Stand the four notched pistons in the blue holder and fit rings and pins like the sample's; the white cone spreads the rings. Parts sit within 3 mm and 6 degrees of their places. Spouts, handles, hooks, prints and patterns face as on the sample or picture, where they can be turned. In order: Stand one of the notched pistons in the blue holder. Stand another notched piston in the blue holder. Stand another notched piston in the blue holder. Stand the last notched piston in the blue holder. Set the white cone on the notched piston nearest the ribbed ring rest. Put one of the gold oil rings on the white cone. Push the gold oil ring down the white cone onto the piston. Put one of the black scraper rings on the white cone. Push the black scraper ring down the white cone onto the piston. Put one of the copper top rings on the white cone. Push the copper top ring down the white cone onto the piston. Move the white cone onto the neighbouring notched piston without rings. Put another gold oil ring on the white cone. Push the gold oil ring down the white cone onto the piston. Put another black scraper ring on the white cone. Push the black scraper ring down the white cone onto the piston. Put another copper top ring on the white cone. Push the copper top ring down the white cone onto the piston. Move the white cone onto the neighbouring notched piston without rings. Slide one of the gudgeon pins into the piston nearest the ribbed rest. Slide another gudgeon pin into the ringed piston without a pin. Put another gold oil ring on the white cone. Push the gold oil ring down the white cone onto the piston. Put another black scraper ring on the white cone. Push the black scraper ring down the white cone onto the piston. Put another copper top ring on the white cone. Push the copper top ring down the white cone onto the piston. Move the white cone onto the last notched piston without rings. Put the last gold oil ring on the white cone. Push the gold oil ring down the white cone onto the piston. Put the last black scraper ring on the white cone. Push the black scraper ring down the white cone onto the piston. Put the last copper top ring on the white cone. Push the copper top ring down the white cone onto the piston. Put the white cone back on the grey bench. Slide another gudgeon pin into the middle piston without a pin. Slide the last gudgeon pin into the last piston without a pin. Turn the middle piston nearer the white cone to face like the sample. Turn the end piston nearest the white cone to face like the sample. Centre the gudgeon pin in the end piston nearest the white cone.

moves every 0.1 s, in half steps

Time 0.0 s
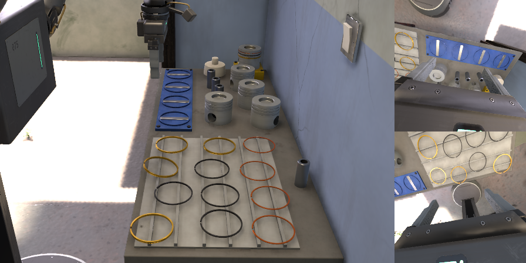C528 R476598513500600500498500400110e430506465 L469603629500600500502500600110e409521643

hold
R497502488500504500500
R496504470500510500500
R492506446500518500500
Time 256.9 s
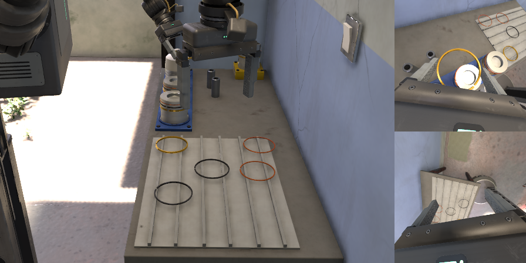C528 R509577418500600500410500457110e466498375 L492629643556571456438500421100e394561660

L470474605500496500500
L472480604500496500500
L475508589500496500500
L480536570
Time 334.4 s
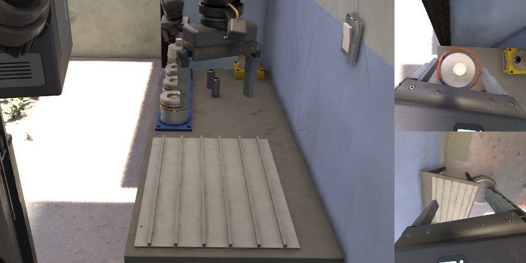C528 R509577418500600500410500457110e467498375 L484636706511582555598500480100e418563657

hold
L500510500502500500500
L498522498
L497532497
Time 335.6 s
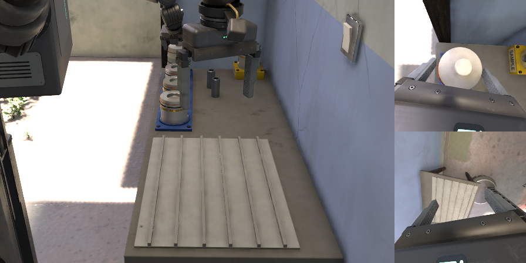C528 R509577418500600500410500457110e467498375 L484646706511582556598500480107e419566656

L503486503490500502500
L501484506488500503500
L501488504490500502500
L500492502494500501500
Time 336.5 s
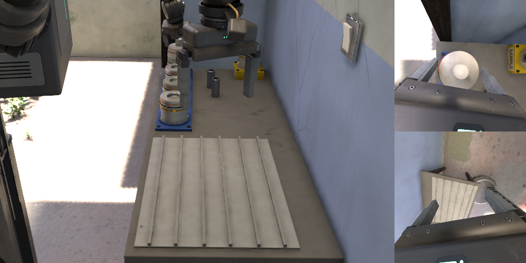C528 R509577418500600500410500457110e467498375 L484643707510586549598500480096e421564656

hold
L500502500
L500514500
L500528500500500500503
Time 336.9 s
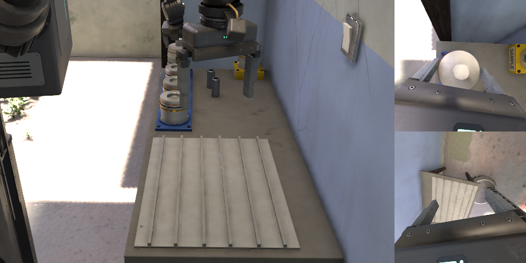C528 R509577418500600500410500457110e467498375 L484645707510586549598500480096e421565656

L500536500
L500538500
L500540498
L500546498
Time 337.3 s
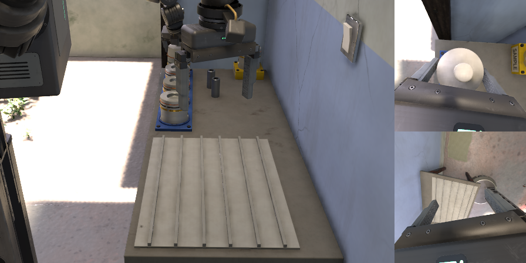C528 R509577417500600500410500457110e467498375 L484648707511586551598499481099e422567655

L500548500
L500536500
L500524500
hold
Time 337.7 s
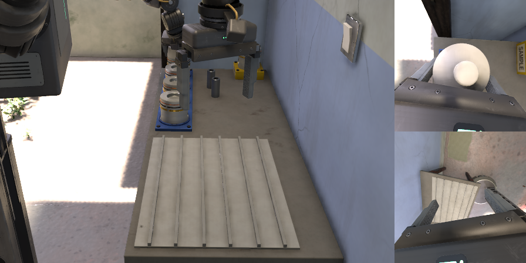C528 R509577418500600500410500457110e467498375 L484654707510586550598500481099e424570654

L502510500
hold
L502510500498500500510
hold
hold
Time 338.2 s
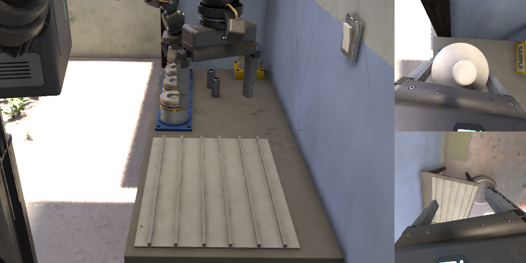C528 R509577418500600500410500457110e467498374 L485654707510586550598500481109e424570654

hold
L498504500
L498486500
L500460498
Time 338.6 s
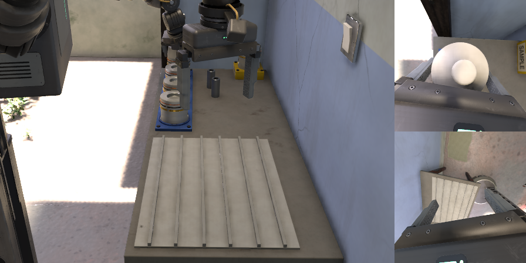C528 R509577418500600500410500457110e467498374 L484653707509586550598501480109e424569654

L504426491500502498500
L509404476500506500500
L514404452500508500500
L523420429498514500500
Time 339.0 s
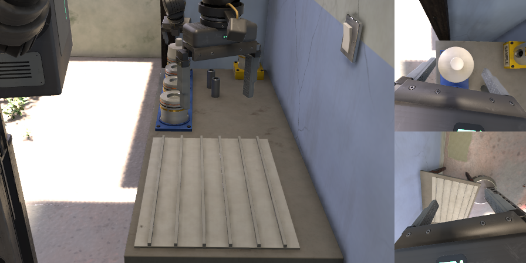C528 R509577418500600500410500457110e467498375 L486636702512586549597500477109e420562657

L533446409498518500500
L539472397500520500500e518488496
L540488391500520500500e531484491
L539494389500522502500e539478490
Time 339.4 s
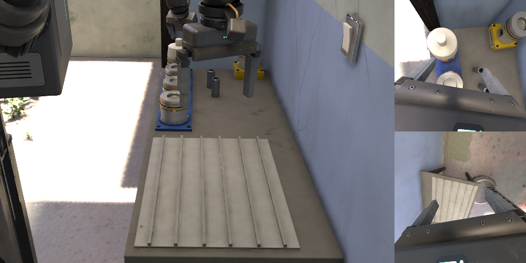C528 R509577418500600500410500457110e467498375 L493628685518586548594500465109e422558657

L539496387498522502500e545470488
L539498387498522500500e548470485
L539498387500522500500e557466479
Re500500500 L539498387500522500500e563462472
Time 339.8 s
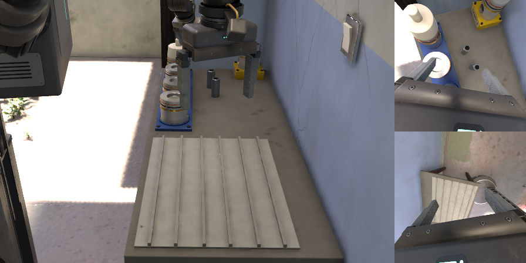C528 R509577418500600500410500457110e467498375 L501627661525586544587500451109e433552653

L538496393498520500500e567458467
L532498405498518502500e559456462
L525498425500516500500e552458466
L514498452500510500500e534472476
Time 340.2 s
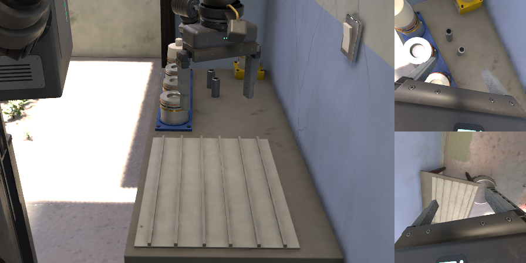C528 R509577418500600500410500457110e466499375 L510627638531586540578501438109e446543646

L509496476e516484488
hold
hold
hold
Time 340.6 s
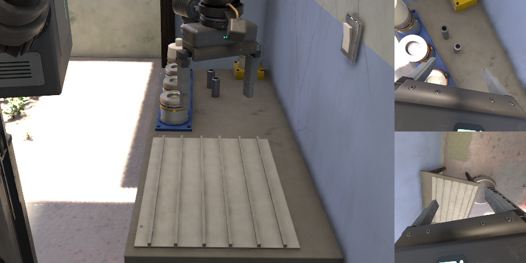C528 R509577418500600500410500457110e467498375 L511626635532586539577500436109e448541645

B499500500
B492500500
B480500500
B466500500
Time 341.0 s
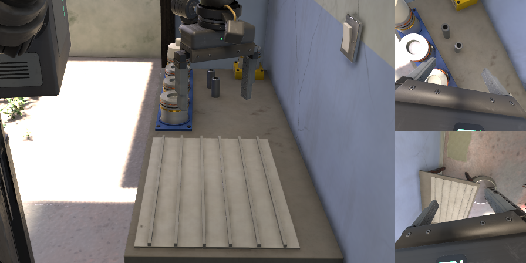C528 R508578418500600500410500457110e463498374 L510627635532587539577500436109e444541644

B454500500
B444500500
B439500500
B438500500
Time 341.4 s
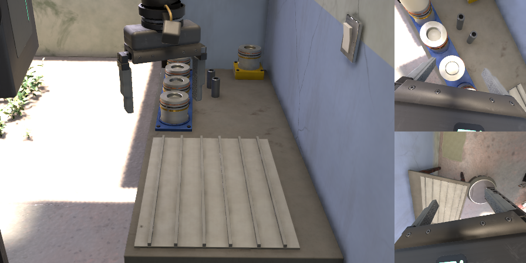C528 R487577414500600500410500457110e441498370 L488626631532586539577500436109e422541640

B441500500
B448500500
B458500499
B470500499
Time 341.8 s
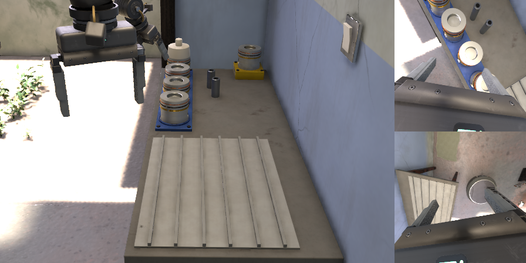C528 R460577410501600500409500457110e419498366 L462626626532586539577500436109e400541636

B484500500
B495500505
B501500517
B501500533
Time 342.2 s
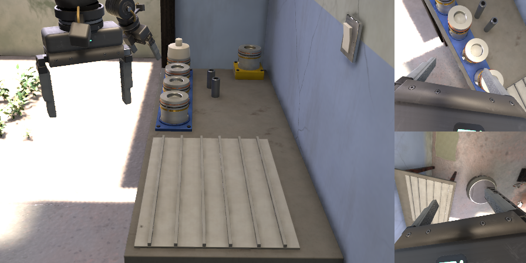C528 R457577410500600500410500457110e417498367 L457626626532586539578500437109e394541636

R501498504 L497502505 B500500548
L491500506 B500500560
R493496506 B500500567
L497500503 B500500571
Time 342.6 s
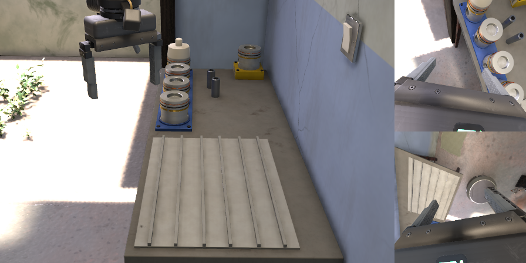C528 R469577429500600500417500444110e436498382 L436626643525586544586500449109e368541644

R504502501 B500500571
B500500565
B500500556
L500498498 B500500544
